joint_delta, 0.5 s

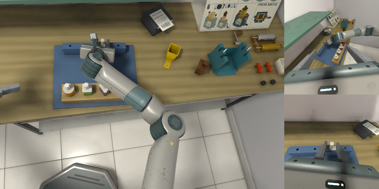R joints 71 10 -76 84 -157 74 66, 820 58 945, 77 11 -62, 14 -99 0, 38. L joints 58 63 -13 142 -91 79 33, 492 230 1218, 64 -57 -51, -65 -76 4, 128. Torso joints 689. Base. Camera 318 -108 1773, 34 -7 -94, 22 -96 16

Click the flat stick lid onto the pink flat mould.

R496494498477497482495470 B500500500
